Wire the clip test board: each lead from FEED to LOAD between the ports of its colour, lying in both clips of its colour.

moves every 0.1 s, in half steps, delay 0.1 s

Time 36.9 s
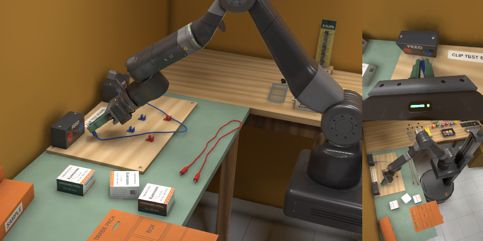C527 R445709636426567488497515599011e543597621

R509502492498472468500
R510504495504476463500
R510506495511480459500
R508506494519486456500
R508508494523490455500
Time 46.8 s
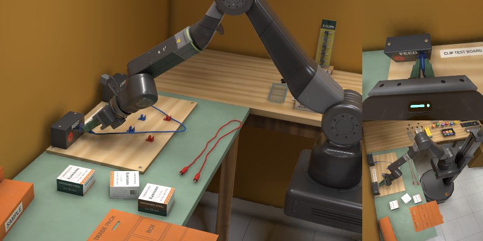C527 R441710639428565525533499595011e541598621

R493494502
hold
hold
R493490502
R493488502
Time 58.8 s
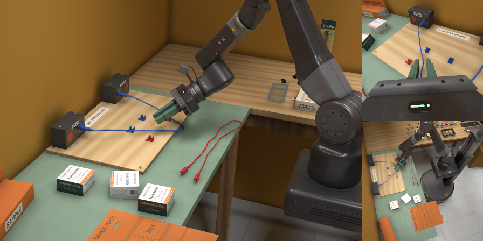C527 R492707652420555477472500596018e566587643

R477530488499506502500
R480534491500504500500
R487526494
R495518496
R500508500
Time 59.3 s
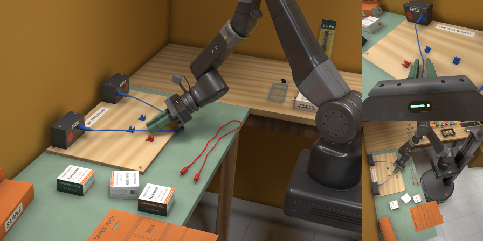C527 R486714650419555480476500597018e560592645

hold
hold
R503498499500500500482
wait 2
R501498498
hold
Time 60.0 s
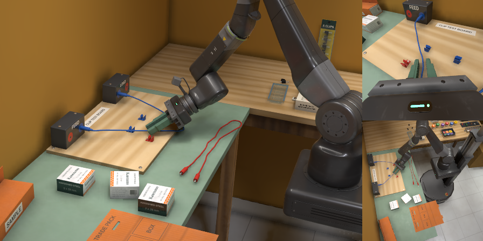C527 R486716650419555480476500597003e559593646

hold
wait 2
R497484501500498500500
R493470502500494500500
R489468501499480502500
R489478503499464502500
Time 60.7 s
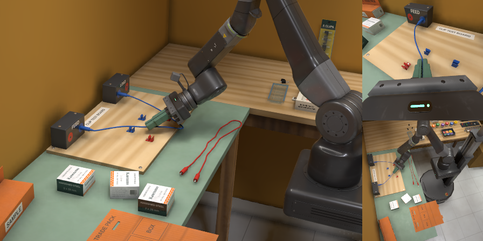C527 R485711651420554475470500595003e560591644

R488486505500456500500
R489490503500454500500
R489496503500454500500
R488498505500454500500
R488500505500454500500
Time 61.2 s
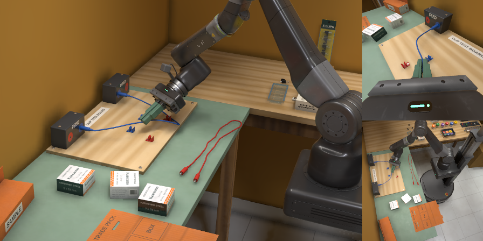C527 R481709652437554444433500575003e555598649

R486500504502454501500
R484500505500456500500
R481502506500460500500
R483504507500468500500
R485502506500480500500
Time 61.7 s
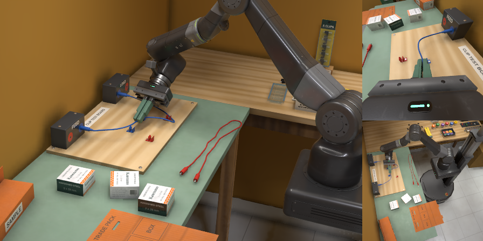C527 R477710655463554425410501544003e546610653

R491500501499490502500
hold
R501498498
hold
R500498500502502501500
R502500501503506499500
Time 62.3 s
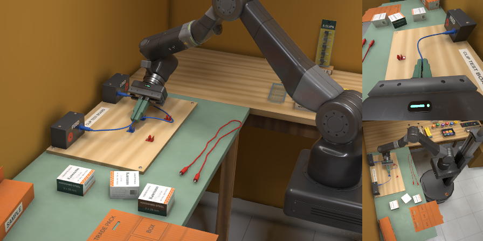C527 R476710655466554423409500540003e545612653

R503500499505510497500
R503502499508516496500
R503504499510520495500
R502506501508520494500
R502506501508516496500
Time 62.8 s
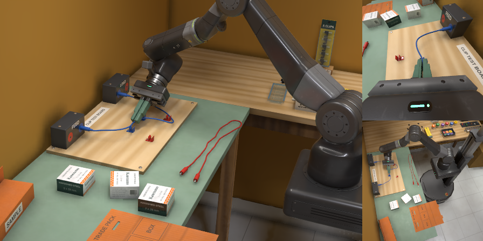C527 R476711655458560431415500552003e547607651

R501510498505510497500
R501512498
R501512498503496499500
R500506500503488499500
R499504497503482499500
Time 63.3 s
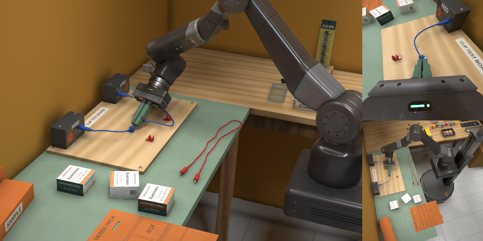C527 R476714655457563435417500555003e547607650

R499506497503480499500
R499506497503484499500
R501504498503488499500
hold
hold
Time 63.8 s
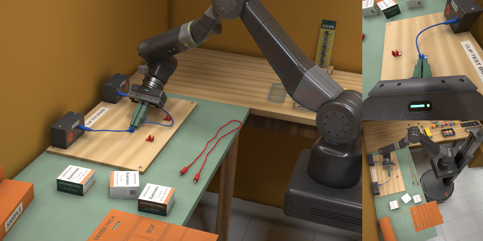C527 R475716655468565431410500543003e544611650

hold
R501500498507502498500
R500500500513506494500
R501500498520510490500
R500500500525512489500
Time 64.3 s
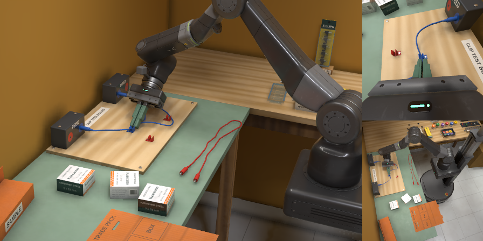C527 R475716656468571438411500546003e544608647

R503500499522510490500
R502500501515508492500
hold
R500498500503502499500
hold
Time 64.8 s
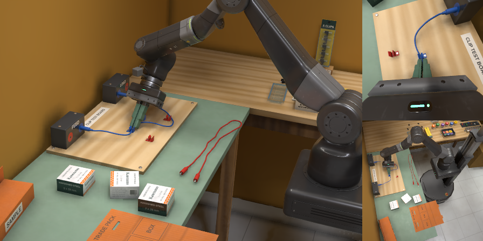C527 R475716656469580449414500551003e545603642

hold
R501498498500500500536
hold
hold
hold
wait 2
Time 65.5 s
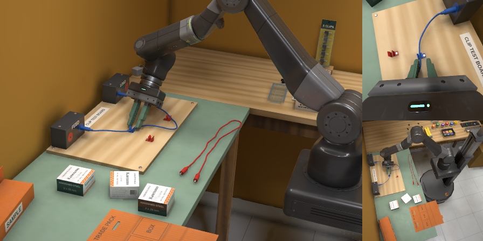C527 R475716656469580449414500552039e545603642

hold
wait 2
R499498491
R494492485
R494472485
R497454491500502500500
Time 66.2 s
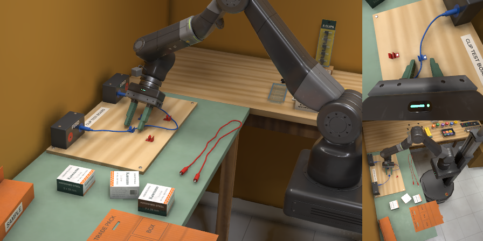C527 R474716654469580449414500552039e545603641

R501448496498516506500
R508452502496534513500
R514460509493546517500
R517468512491554516500
R520474517491556514500
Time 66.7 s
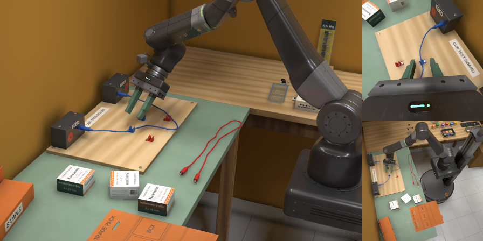C527 R475704654453576455428496569039e554593638

R524478518492558510500
R524484518493558508500
R520488515495558509500
R518490514496558507500
R520492515494558504500
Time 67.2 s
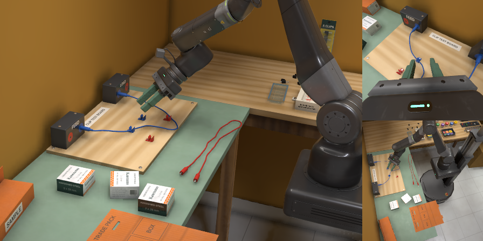C527 R480699659428567483474496596039e566583634

R520494515495558503500
R522496518496558501500
R524500516494558498500
R522502516494556498480
R519502513496546499500e503498490
